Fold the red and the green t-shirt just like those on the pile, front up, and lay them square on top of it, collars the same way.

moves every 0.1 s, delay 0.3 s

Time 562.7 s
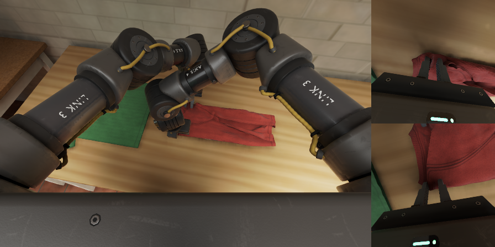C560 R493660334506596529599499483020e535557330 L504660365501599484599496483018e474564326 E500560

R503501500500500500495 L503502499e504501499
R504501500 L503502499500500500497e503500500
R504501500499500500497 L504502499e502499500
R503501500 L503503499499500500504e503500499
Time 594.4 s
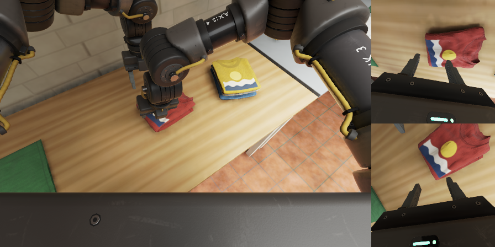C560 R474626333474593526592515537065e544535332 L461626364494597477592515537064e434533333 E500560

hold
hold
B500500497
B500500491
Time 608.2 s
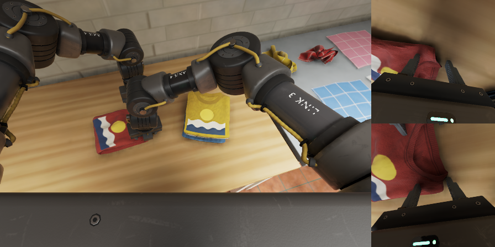C560 R461659329480596520592511538060e529566326 L450659357495598481592512538059e421554332 E500560

R497501498499500502495 L497500499499500502495
R496500498499500502500 L496500498
R497500499499500502495 L496500498499500502495
R496500498499500502500 L496500498499500503500
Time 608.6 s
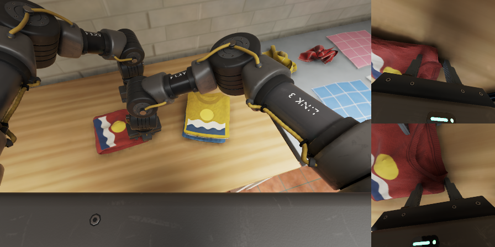C560 R459659328479596519592513538050e529566326 L449659357493598480591514538049e422554332 E500560

R497501499499500502495 L497500499499500503495
R497500498499500503500 L497500499499500503500
R497500499499500504495 L496500499499500504495
R496500498499500504500 L496500498498500505500
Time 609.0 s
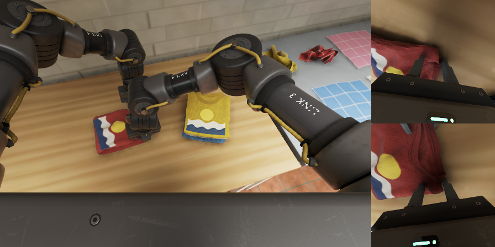C560 R458659327476595518591516537040e530567326 L448659356489597479591518538039e424554333 E500560

R496500499498500505495 L497500498498500505495
R496500498497500506500 L496501498497500506500
R497501499497500507495 L496500499497500508495
R495501498497500508500 L496501498496500509500
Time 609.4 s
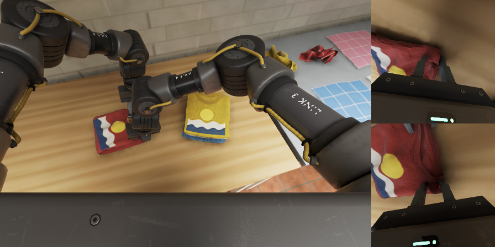C560 R457659327472594517590521537030e531568327 L446659355485596477590523537029e426554333 E500560

R496500499496500510495 L496501498496500510495
R495501499495500512500 L496501498497500509500
R498501500497500509495 L497501499498500506495
hold
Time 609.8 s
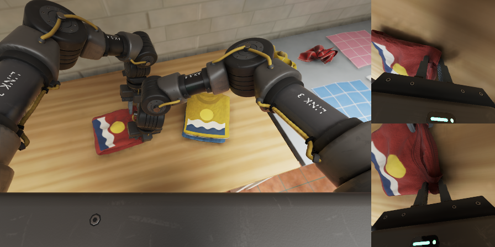C560 R455658326461591512587533536021e539571329 L445659355473592472586536536019e437557334 E500560

R498501500500500501495 L498501500500500500495
hold
R498501500500500500497 L499501501500500500497
R499501500 L500501501
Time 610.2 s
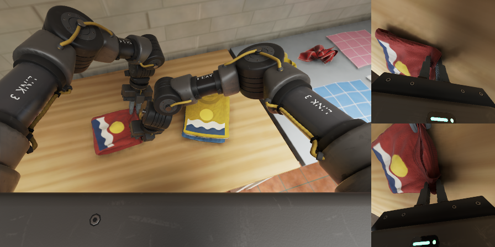C560 R455658326454588509584541535012e544574330 L444659354469590470584541535011e441558333 E500560

R500501500500500500497
hold
L500502500500501499497
hold
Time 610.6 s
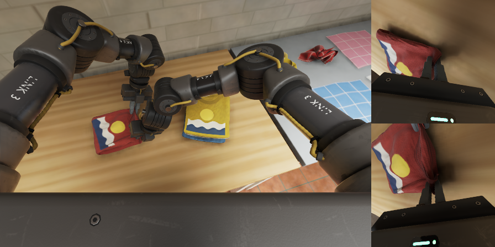C560 R455658326453588509584541535007e544574330 L444658355468590470584541535009e441559333 E500560

R501502500500500499497
R501502500500500499504
hold
hold
hold
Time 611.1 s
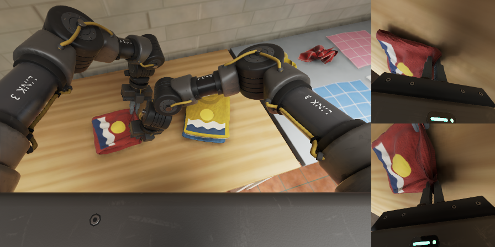C560 R455658326453588510584541535007e544574330 L444658355468590470584541535008e441559334 E500560

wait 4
R500500500 L501500501
R500498500 L501498501
R499494500 L500493500
R499489500 L499489500
R498485499 L498485500
R497483499 L497484499
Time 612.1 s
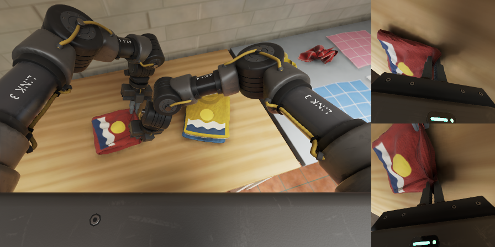C560 R455657326454588510584541535007e544573330 L444657354468590470584541534007e441557333 E500560

R497482498 L497482499
R496483498 L497482498
R495483498 L496483498
R495483498 L495483498e493480501
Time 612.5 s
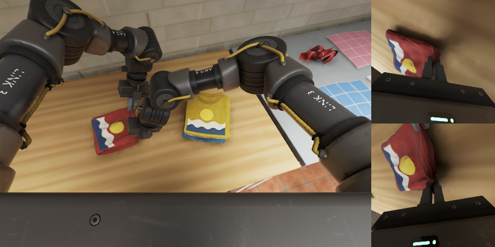C560 R454651326454588510585541535007e543569331 L443651354469590470585541534007e437552334 E500560

R494483498 L494483497e493479500
R494483498 L493483497e493480499
R494485497 L494485497e491486499
R494488497 L494488498
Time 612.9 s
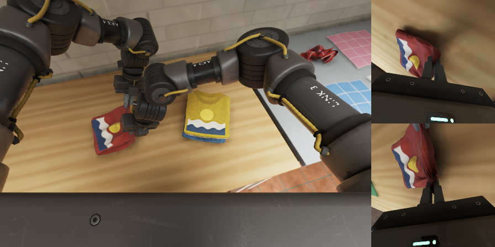C560 R452644325454588509585541535007e542565331 L441644353469590470585541534007e434545334 E500560

R495490498 L496490499
R497494499 L497494499
hold
hold
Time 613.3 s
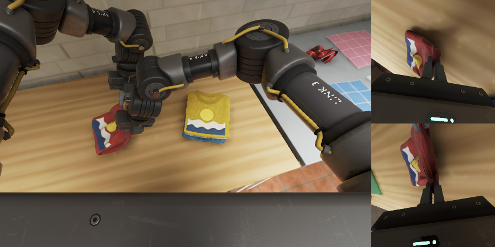C560 R449639324454588510585540535007e539561331 L439639352469590470585541534007e431540333 E500560

hold
R500499500 L499499500
R499497499 L498497499
R497494499 L496494499
R495492498 L496492498
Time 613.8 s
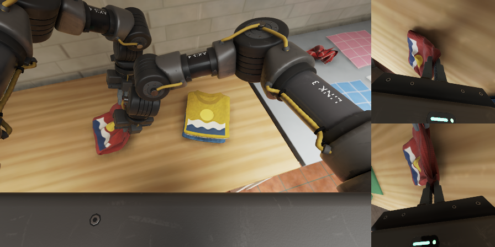C560 R449638324454588510585541535007e539561331 L439638352469590470585541534007e430539333 E500560

R494489498500499500500 L494489498
R493487498 L494487497500499500500
R494484498 L493484498e493483497
R494482497 L494482497e496478496
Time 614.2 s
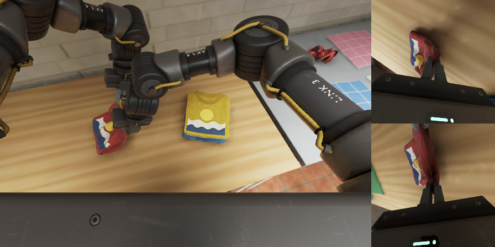C560 R448636323454588509585541535007e537559331 L437636352469590470585541534007e428537333 E500560

R496480496500499500500 L495480497e496477495
R497480496 L497480496500499500500
R499481497500499500500 L498480496
R500481497500498500500 L498481497500498500500
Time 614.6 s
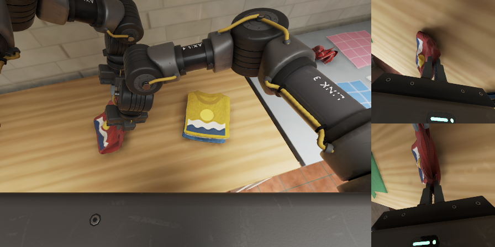C560 R445630322454588509584541535007e535554330 L435630351469590470584540535007e426530331 E500560

R501482497 L499482496
R502481497500498500500 L500481496500498501500e500483495
R505481497499497500500 L502481496500497501500e504481495
R509481497500496500500 L505480496500495500500e504481495
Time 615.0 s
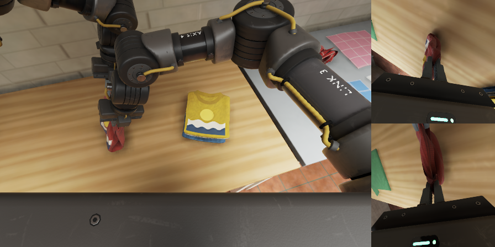C560 R445622321454588508583541537007e535549330 L434622349470590470584540537007e423524329 E500560

R514480499500494500500 L508480496500494500500
R518481499500492500500 L511481495500492500500
R522481500500490500500 L513482495499490500500e505489496
R525482500500489500500 L515482495499489500500e508486495
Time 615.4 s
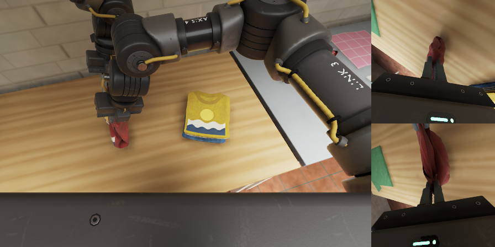C560 R447615320453588506582541541007e539544332 L435614348471590468582541541007e424517327 E500560

R528482500499488500500 L517482494500488500500e507486495
R529483500499487500500e531486504 L518482493500488500500e503489496
R528485500500487500500 L517485492500488500500e502490496
R526487500500488500500 L516487493500488500500e503489495
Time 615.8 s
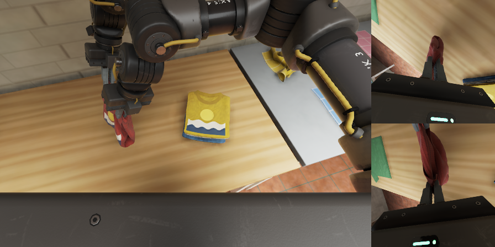C560 R456607320453588500576540552007e550539334 L440607346476590464575541552007e426511325 E500560

R526489499500488500500 L516489491500487500500e500491495
R525490499500487500500 L516489491500487500500
R526489500500486500500 L516490489500487500500
R526490499500486500500 L516490489500486500500
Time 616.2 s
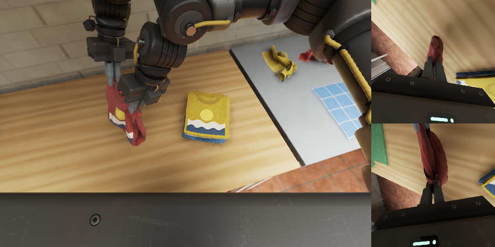C560 R467601320454588491566541563007e561535335 L447601343482590461566541564007e427507324 E500560

R527491499500486500500 L517491487500486500500e491496497
R527492499500486499500 L518491487500485500500e492494496
R528492499499485499500 L519492486499485500500e490496497
R527493499499485500500 L520493486499485500500e488501498
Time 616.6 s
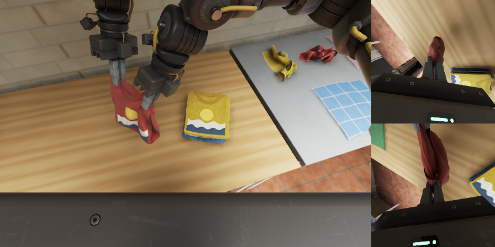C560 R478597320456588483552541575007e571532335 L453597339489590459553540575007e424506323 E500560

R527494499500486500500 L520494486500486500500
R526496499500486500500 L520496487500486500500
R526496499500487500500 L520496487500486499500
R525498500500488500500 L520498487500487499500
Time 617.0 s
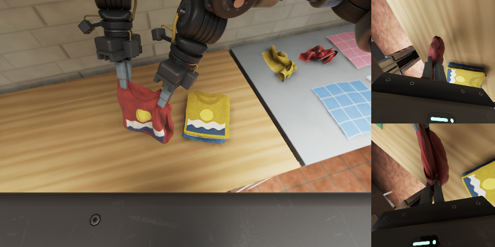C560 R488594320460588474537541584007e579529334 L461594334498590457537541584007e420506322 E500560

R524498500500488500500 L521498487500488500500
R524499499500488500500 L521499488500489500500
R524499499500488500500 L522499488500489500500
R524499499500489499500 L522499488500489500500
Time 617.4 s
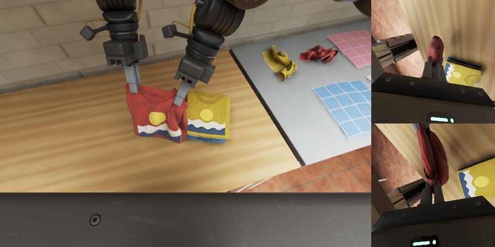C560 R499593320465588468522541589007e586527332 L470593329506590458521540589007e416509322 E500560

R524499499500489499500 L522499488500489500500
R523499499500490500500 L521499488499489499500
R520499499500491500500 L519499490499491499500
R517499499500492500500 L517499491500492500500
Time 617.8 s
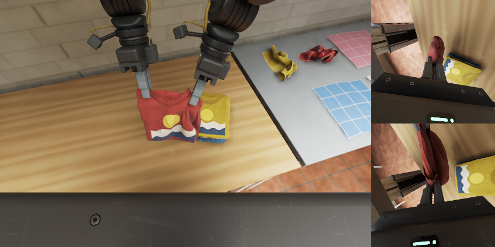C560 R508592320471588463507540591006e590525330 L478592324512590459507540591007e415512324 E500560

R514500500500494500500 L514500493500494500500e503502502
R511500499500495500500 L511500494500495500500e502500501
R507500499 L507500497
R504500500500498500500 L504500498500498500500
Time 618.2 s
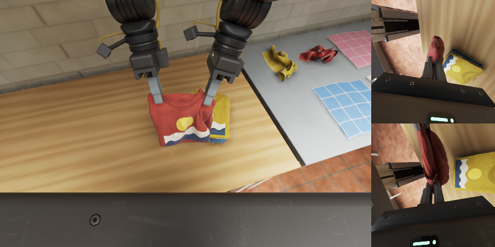C560 R516592320475588460496540591006e594523329 L486592320517590461496540591007e416515325 E500560

hold
R501500500500499500500
L500499500
hold
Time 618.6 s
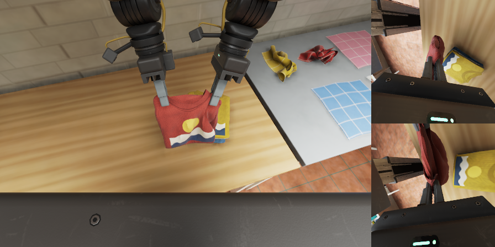C560 R519592320477588459493540591006e595523329 L489592319519590461493541591007e416515325 E500560

hold
hold
hold
B500500495
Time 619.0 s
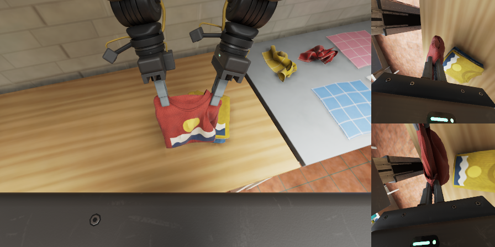C560 R519592320477588459492540591006e595523329 L489592319519590461493541591007e416515325 E500560

B500500481
B500500462
B500500448
R504499500 L504500499 B500500445
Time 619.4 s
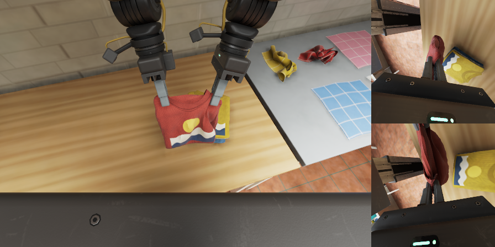C560 R519592320477588459492540591006e596523328 L489592319519590461493541591007e418515326 E500560

B500500454
B500500472
R496500499
L495500500
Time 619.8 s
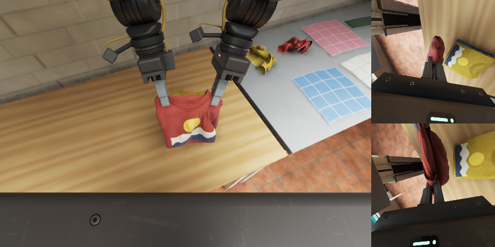C560 R519592320477588459492540591006e596523327 L489592319519590461493541591007e418515326 E500560

hold
hold
hold
hold
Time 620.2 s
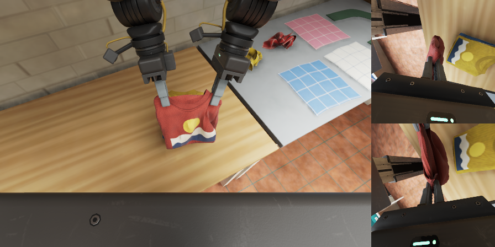C560 R519592320477588459492540591006e595523329 L489592319519590461493541591007e417515325 E500560

hold
hold
hold
hold
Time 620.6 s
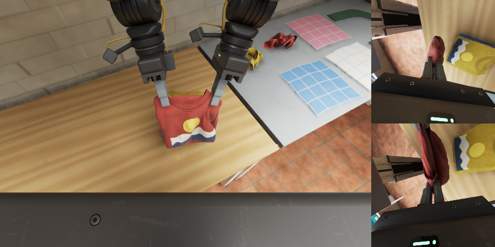C560 R519592320477588459492540591006e594523329 L489592319519590461493541591007e416515325 E500560

hold
hold
hold
R499500500 L499501500
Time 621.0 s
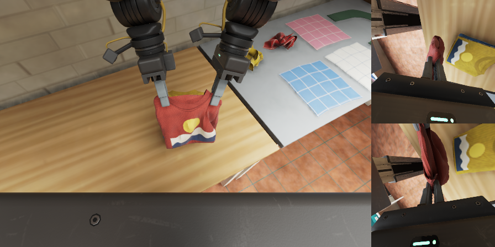C560 R519592320477588459492540591006e595523329 L489592319519590461493541591007e416515325 E500560

R499501501 L499501501
R499503502 L499503502
R499505504 L499504504
R498507505 L498507505
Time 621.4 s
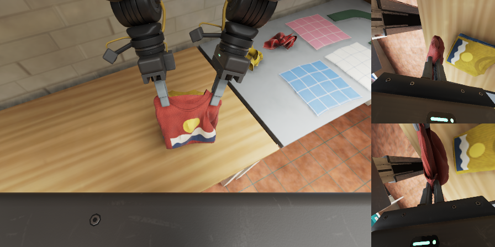C560 R519592320477588459492540591006e595523329 L489593319519590461493541591007e416515325 E500560

R498508506 L497508506
R497509508 L497509508
R497510509 L497510510
R497511510 L497512511
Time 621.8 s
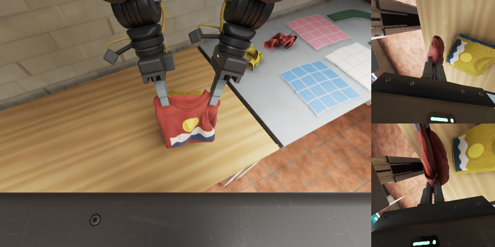C560 R518595322477588459492541591006e593524330 L488595321519590461493541591007e416517326 E500560

R497512512 L496513512
R496512513 L496512513
R496513514 L496512513
R496511514 L497511514
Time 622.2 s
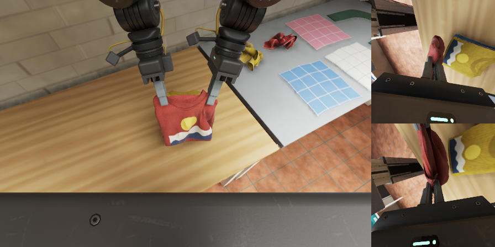C560 R517599326477588459492541591006e590527331 L487599324519590461493541591007e417519327 E500560

R497510515 L498510515
R499509516 L498509516
R500509517 L499509516
R500509517 L500509517
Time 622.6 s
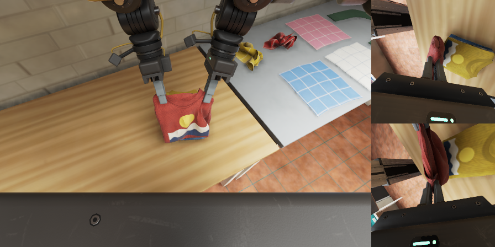C560 R515604331477588459492541591006e586529332 L485604330519590461493541591007e419522328 E500560

R500509517 L500509517
R500509517 L500509517
R500509516 L500509516
R500510515 L500510516
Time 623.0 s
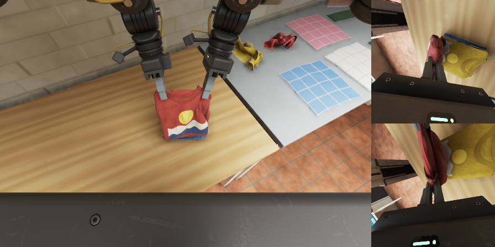C560 R515607338477588459492541591006e582530333 L485607337519590461493541591007e422524329 E500560

R500511515 L500511515
R500512514 L501512514
R500512514 L500512514
R500513514 L500513513
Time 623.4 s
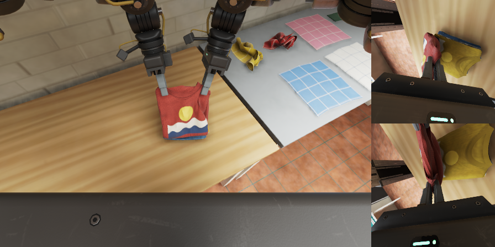C560 R515611344477588459492541591006e577532334 L485611343519590461493541591007e427526331 E500560

R500514514 L499514513
R500515513 L500515513
R500515512 L500515513
R500515511 L501515512
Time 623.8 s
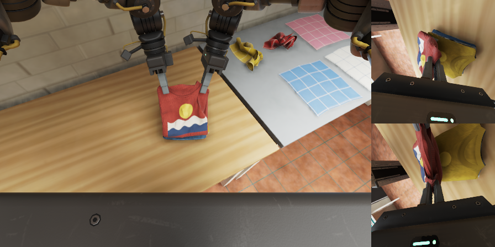C560 R515616350477588459492541591006e572534335 L484616349519590461493541591007e431530332 E500560

R500515511 L500515511
R500516510 L500515510
R500516510 L500516509
R500516509 L500516509
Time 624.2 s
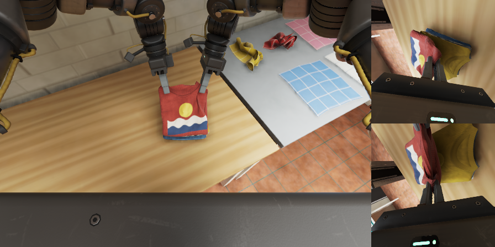C560 R515623355477588459492541591006e567538336 L485623354519590461493541591007e436534333 E500560

R500516508 L500517508
R500517507 L501517507
R500517507 L500517507
R500516506 L501516506
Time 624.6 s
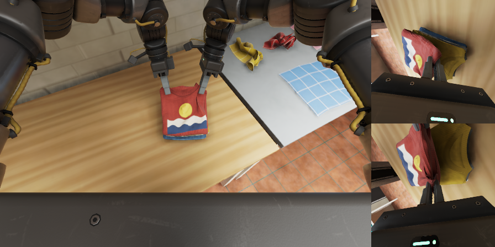C560 R515629359477588459492541591006e561543336 L484629358519590461493541591007e441540333 E500560

R501515506 L500515506
R501513504 L500513504
R500511503 L500511503
R500509502 L500509502
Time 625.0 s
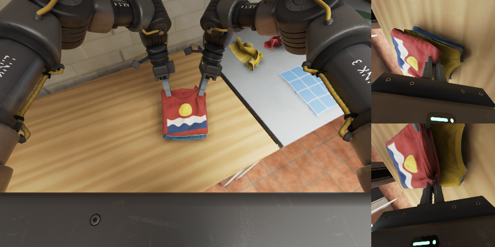C560 R515636362477588459492541591006e557548335 L485636360519590461493541591007e445545333 E500560

R500508502 L500507502
R500505502 L500505501
R500503501 L501503501
hold
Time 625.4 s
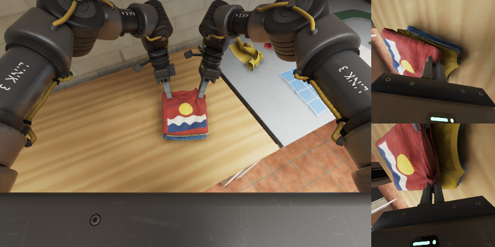C560 R515640363477588459492541591006e554551335 L484640362519590461493541591007e447549333 E500560

hold
hold
hold
R500502500502500500510 L499502501502500500505
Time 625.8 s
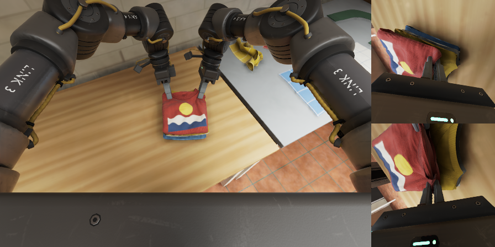C560 R515641363477588459492540591007e554552335 L485641362519590461493541591007e448549333 E500560

R500503501505500500512 L499502502505500500512
R501502503508500500500 L500502503508500501500
R500501504509500501507 L500501503509500501507e483489500
R500500504511500501500 L500500503510500501500
R500500504512500501507 L499500504511500500507
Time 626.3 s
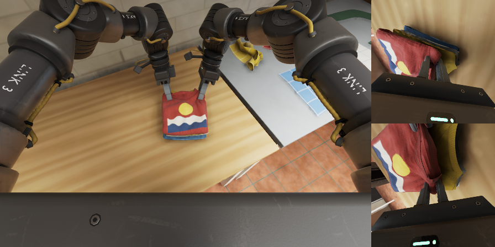C560 R515642363477590462492537593019e558551336 L484642362519592465493537593019e444548334 E500560

R500500504512500501500 L500500504512500500500
R499501504512500501507 L500500505512500500506
R499500504509500501500 L500500505509500500500
R499500504505501500506 L500501504504500500507
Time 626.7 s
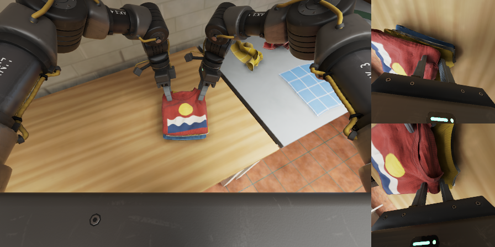C560 R515642365476594476492522597033e569549336 L484642364517596478492523597033e437544334 E500560

R500501504502501500500 L500501504502500500500
R500501505501500500507 L500501504502500500507
R500501505501500500500 L499501504
R500500504502500500507 L499500504501500500507
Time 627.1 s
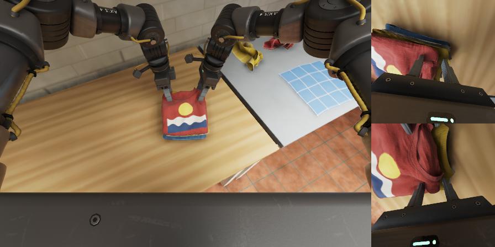C560 R514642367475596487492511599046e572549336 L484642366517598488492513599046e434544334 E500560

R500501503 L500501504501500500500
R500500504501500500507 L500501504501500501506
R499501504501500500500 L500501504501500501500
R499501504 L500500504501500500500
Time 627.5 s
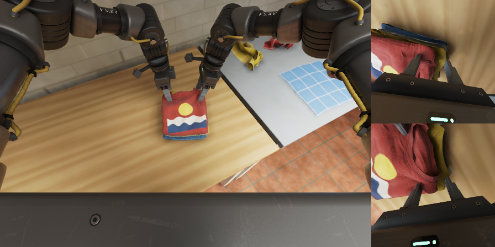C560 R515643369475596489492509599060e572549336 L484642368517598490492511599060e435544334 E500560

L500500503
hold
hold
hold
